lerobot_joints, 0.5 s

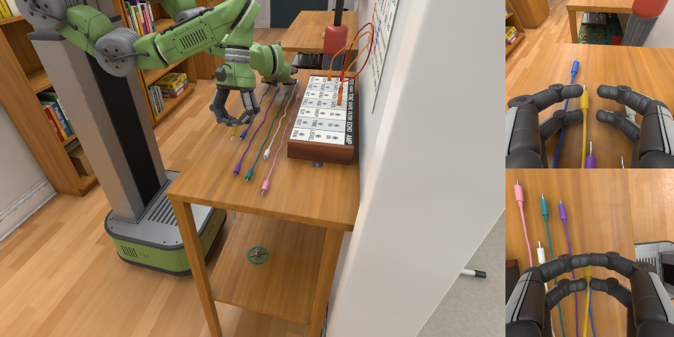R joints -12 -16 53 74 92 155 -58, 448 -203 821, -3 -34 -94, -100 9 0, 0, tips 18 -5 131, 18 4 131, -18 7 131, -18 -11 131. L joints -23 4 33 48 0 -140 -107, 479 234 780, -3 85 -53, 100 4 0, 15, tips 18 16 131, 18 -16 130, -18 -16 131, -18 16 131. Torso joints 670. Base. Camera 689 -800 1183, -25 75 -61, 96 28 -4
{"right_j1.pos": -12.2, "right_j2.pos": -15.9, "right_j3.pos": 53.3, "right_j4.pos": 73.5, "right_j5.pos": 92.4, "right_j6.pos": 155.2, "right_j7.pos": -57.5, "right_grip.pos": 0, "right_thumb_x.pos": 17.9, "right_thumb_y.pos": -4.8, "right_thumb_z.pos": 130.6, "right_index_x.pos": 18.4, "right_index_y.pos": 4.3, "right_index_z.pos": 131.3, "right_middle_x.pos": -18.4, "right_middle_y.pos": 6.5, "right_middle_z.pos": 130.8, "right_ring_x.pos": -18.4, "right_ring_y.pos": -11.3, "right_ring_z.pos": 131.0, "left_j1.pos": -23.4, "left_j2.pos": 3.9, "left_j3.pos": 33.0, "left_j4.pos": 48.4, "left_j5.pos": -0.1, "left_j6.pos": -139.8, "left_j7.pos": -107.4, "left_grip.pos": 12, "left_thumb_x.pos": 18.4, "left_thumb_y.pos": 15.6, "left_thumb_z.pos": 130.8, "left_index_x.pos": 18.4, "left_index_y.pos": -15.7, "left_index_z.pos": 130.5, "left_middle_x.pos": -18.4, "left_middle_y.pos": -15.8, "left_middle_z.pos": 130.9, "left_ring_x.pos": -18.4, "left_ring_y.pos": 16.3, "left_ring_z.pos": 130.6, "t1.pos": 669.7, "forward.pos": 0.0, "left.pos": 0.0, "turn_left.pos": 0.0}

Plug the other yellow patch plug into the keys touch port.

{"right_j1.pos": -12.2, "right_j2.pos": -15.8, "right_j3.pos": 53.2, "right_j4.pos": 73.5, "right_j5.pos": 92.4, "right_j6.pos": 155.2, "right_j7.pos": -57.5, "right_grip.pos": 0, "right_thumb_x.pos": 18.8, "right_thumb_y.pos": 14.1, "right_thumb_z.pos": 115.0, "right_index_x.pos": 18.4, "right_index_y.pos": -25.6, "right_index_z.pos": 105.4, "right_middle_x.pos": -18.4, "right_middle_y.pos": -20.6, "right_middle_z.pos": 108.0, "right_ring_x.pos": -18.4, "right_ring_y.pos": 16.5, "right_ring_z.pos": 108.2, "left_j1.pos": -23.4, "left_j2.pos": 4.5, "left_j3.pos": 32.3, "left_j4.pos": 47.8, "left_j5.pos": -0.6, "left_j6.pos": -138.8, "left_j7.pos": -107.7, "left_grip.pos": 12, "left_thumb_x.pos": 18.4, "left_thumb_y.pos": 15.6, "left_thumb_z.pos": 130.8, "left_index_x.pos": 18.4, "left_index_y.pos": -15.8, "left_index_z.pos": 130.4, "left_middle_x.pos": -18.4, "left_middle_y.pos": -15.7, "left_middle_z.pos": 131.0, "left_ring_x.pos": -18.4, "left_ring_y.pos": 16.1, "left_ring_z.pos": 131.2, "t1.pos": 669.7, "forward.pos": 0.0, "left.pos": 0.0, "turn_left.pos": 0.0}
